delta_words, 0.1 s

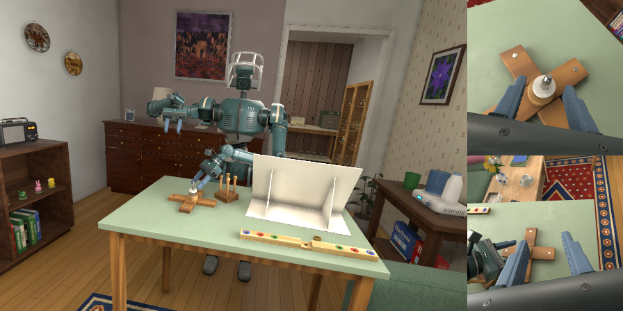R -271 171 1080, 8 64 -76, -99 1 -10, 44. L -135 397 1002, -58 69 -43, -59 1 80, 50. Base. Camera 1264, 2 24 97, 100 -9 0

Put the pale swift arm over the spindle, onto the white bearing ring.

R right 0 L right 31 up 36 away 14 ccw 2 B500500500
